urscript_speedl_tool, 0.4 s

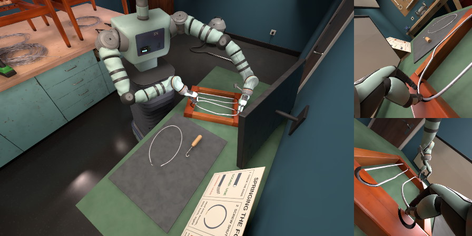R 127 780 812, 23 97 -6, 94 -24 -24, 0, tips 13 36 104, 14 45 106, 6 38 52. L 400 780 734, -9 98 -17, 34 19 92, 5, tips 13 -27 104, 13 -52 105, 5 -37 62. Base. Camera 834, 1 76 66, 100 -1 0

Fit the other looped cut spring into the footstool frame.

speedl(in_tool([0.007, -0.007, -0.003, 0.00, 0.00, 0.00]), a=5) # right
rq_move(255) # right
set_thumb([0.000, 0.000, 0.000]) # right
set_index([0.000, 0.000, 0.000]) # right
set_middle([0.000, 0.000, 0.000]) # right
speedl(in_tool([0.001, -0.009, 0.002, 0.02, -0.02, 0.25]), a=5) # left
rq_move(226) # left
set_thumb([0.000, 0.000, 0.000]) # left
set_index([0.000, 0.000, 0.000]) # left
set_middle([0.000, 0.000, 0.000]) # left
set_base([0.000, 0.000, 0.000])
